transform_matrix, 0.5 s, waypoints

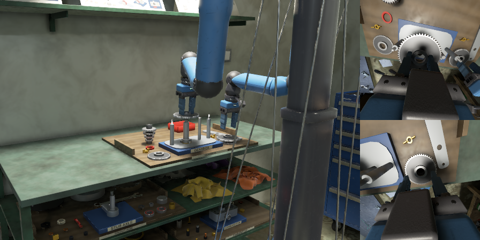R 424 -171 94, 11 1 -99, 0 -100 -1, 56. L 461 48 181, 10 -1 -99, 0 -100 1, 42. Base. Camera -764 936 483, 80 -56 -22, -57 -82 1
right matrix: 0.994 0.000 0.110 0.424 -0.001 -1.000 0.008 -0.171 0.110 -0.008 -0.994 0.094; gripper: 0.056
left matrix: 0.995 0.003 0.101 0.461 0.003 -1.000 -0.009 0.048 0.101 0.009 -0.995 0.181; gripper: 0.042
base: 0.000 0.000 0.000

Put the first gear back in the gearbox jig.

right matrix: 0.994 -0.001 0.113 0.423 -0.001 -1.000 0.005 -0.174 0.113 -0.005 -0.994 0.077
left matrix: 0.995 0.000 0.103 0.460 0.000 -1.000 0.000 0.048 0.103 0.000 -0.995 0.183; gripper: 0.032
base: -0.001 0.001 0.000
